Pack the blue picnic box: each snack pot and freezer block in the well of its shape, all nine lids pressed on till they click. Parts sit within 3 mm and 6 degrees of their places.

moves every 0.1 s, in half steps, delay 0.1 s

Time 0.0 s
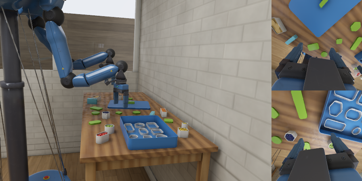C510 R480580544500600500560500420094e403544543 L452562638500600500560500420094e375527633

hold
R500504500 L500504500
R500516500e500516500 L500516500e500516500
R500524500e500528500 L498524499e500528500
R500520500e500526500 L500522500e500526500
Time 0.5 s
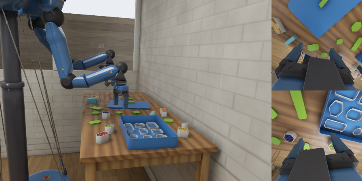C510 R480583544500600500560500420094e403547543 L452565638500600500560500420094e375530633

R500508500
hold
hold
hold
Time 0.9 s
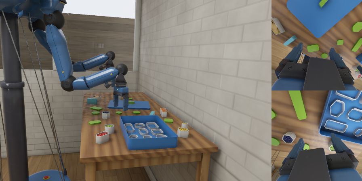C510 R480584544500600500560500420094e403549543 L452566638500600500560500420094e375531633

hold
hold
hold
R485504519500496500470
R464510541500492500500 L498500499
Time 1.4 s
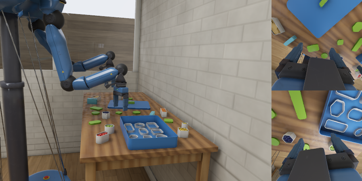C510 R480585544500600500560500420094e402549543 L452566638500600500560500420094e375531633

R447516560500488500500
R436518570500484500500
R432520575500484500500
R434522574502484501500
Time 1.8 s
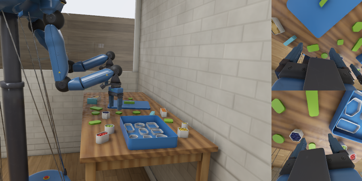C510 R467588558500600499568499427064e390550544 L452566638500600500560500420094e375531633

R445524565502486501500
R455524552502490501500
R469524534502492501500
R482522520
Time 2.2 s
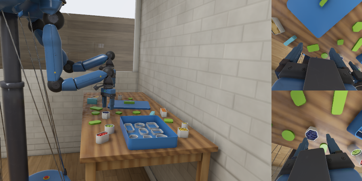C510 R456593571500600500575500433064e382551542 L452566638500600500560500420094e375531633

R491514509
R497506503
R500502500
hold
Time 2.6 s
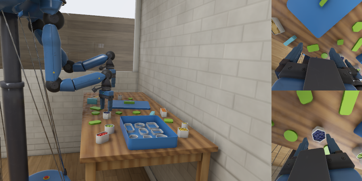C510 R454596573500600500575500434064e382551542 L452566638500600500560500420094e375531633

hold
R510496493500498500500
R516496488
R512498492498498499500
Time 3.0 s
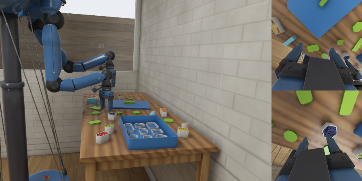C510 R456596572500600500576500435064e383551542 L452566638500600500560500420094e375531633

R505502498
hold
hold
hold
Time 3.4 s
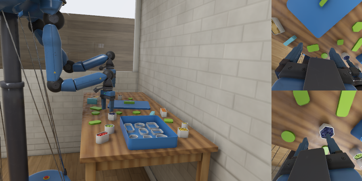C510 R457596571500600499576500435064e383551542 L452566638500600500560500420094e375531633

R512490492503496499500
R524482485503492499500
R532488482500488500500
R535500481499486502500
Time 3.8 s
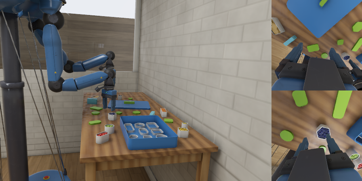C510 R461594568500600501580500440064e386551544 L452566638500600500560500420094e375531633

R529508484500490500500
R515510491500494500500
R506508496
R501504498
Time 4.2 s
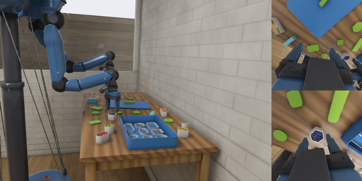C510 R466596566500600501583501444064e390550544 L452566638500600500560500420094e375531633

R500502500
hold
hold
hold
R498522499
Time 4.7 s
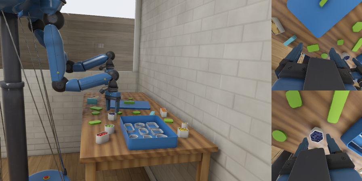C510 R466596566500600500583500444064e390550544 L452566638500600500560500420094e375531633

R498542499498500499500
R498542499
R499530502
R500516500
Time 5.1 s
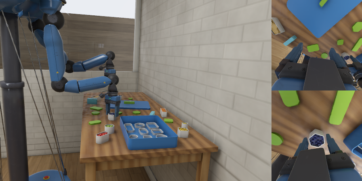C510 R465605566500600500583500444064e389551544 L452566638500600500560500420094e375531633

hold
hold
R500498500500500500460
R499498502500500500460
R499500502500500500460
